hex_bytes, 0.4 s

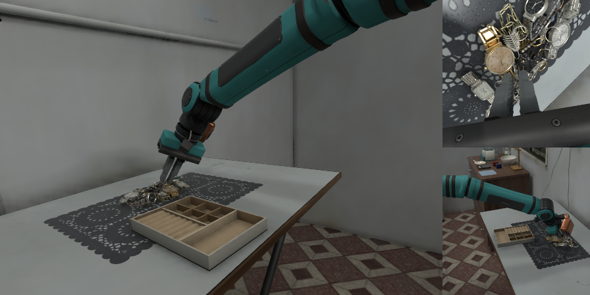R -155 194 700, -49 86 14, -83 -41 -38, 9. Camera 234, -1 17 99, 100 5 0

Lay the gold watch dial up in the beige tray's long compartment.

7FF8077FB800800800FF9
